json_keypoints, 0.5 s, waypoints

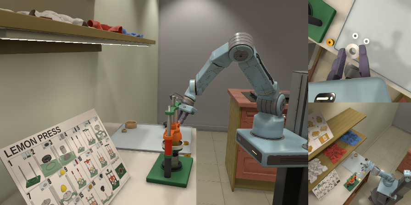R 537 -4 139, 51 26 -82, 44 -90 -1, 29. Base. Camera 733 1178 495, -6 -97 -22, -100 6 1
{"arm": {"points": [475.2, -35.3, 237.7, 525.8, 17.4, 139.5, 547.4, -26.1, 139.2]}, "base": [0.0, 0.0, 0.000]}

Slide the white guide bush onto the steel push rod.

{"arm": {"points": [474.6, 94.0, 385.0, 525.7, 142.6, 286.7, 541.4, 115.9, 286.5]}}
